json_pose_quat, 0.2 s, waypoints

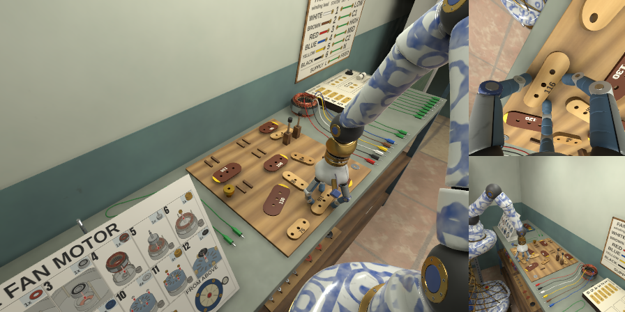R 292 -321 25, 0 1 -100, 99 -10 0, 56, tips 0 -36 146, 31 18 146, -30 18 146. Base. Camera 211 252 632, 43 -62 -65, -82 -58 0
{"arm": {"position": [0.292, -0.321, 0.025], "rotation": [0.002, -0.742, -0.671, -0.003], "gripper": 0.056, "thumb": [0.000, -0.036, 0.146], "index": [0.031, 0.018, 0.146], "middle": [-0.030, 0.018, 0.146]}, "base": [0.000, 0.000, 0.000]}

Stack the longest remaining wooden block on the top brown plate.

{"arm": {"position": [0.292, -0.321, 0.022], "rotation": [0.001, -0.742, -0.671, -0.003], "thumb": [0.000, -0.034, 0.147], "index": [0.030, 0.017, 0.147], "middle": [-0.029, 0.017, 0.147]}, "base": [0.000, -0.001, 0.000]}
